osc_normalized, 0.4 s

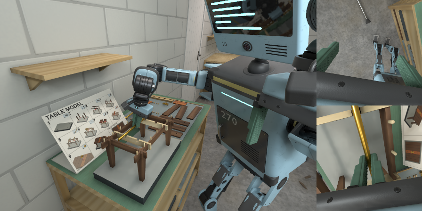R 488 -229 207, 14 -18 -97, 61 -76 23, 9. L 400 318 440, 0 0 -100, 0 -100 0, 110. Base. Camera 662 416 621, -37 -83 -43, -92 40 1

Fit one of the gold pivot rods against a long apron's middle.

[-0.003, -0.002, -0.063, 0.000, 0.000, 0.000, 1.00, 0.000, 0.000, 0.000, 0.000, 0.000, 0.000, -1.00, 0.000, 0.000, 0.000]
